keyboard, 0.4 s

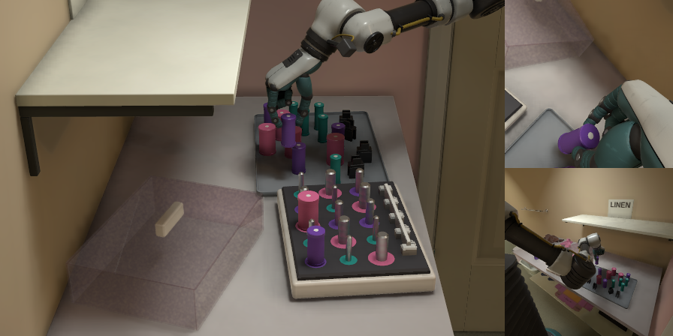R 51 687 1472, 0 100 0, -98 0 -22, 12, tips 16 27 124, 15 65 125, 7 44 65, -10 41 58, -22 40 53. Base. Camera 826, -1 47 88, 100 3 0

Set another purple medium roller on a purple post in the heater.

> d12 r15 s96 q3 x12 middle 0 1 -1 ring 0 1 -2 little 0 0 -1
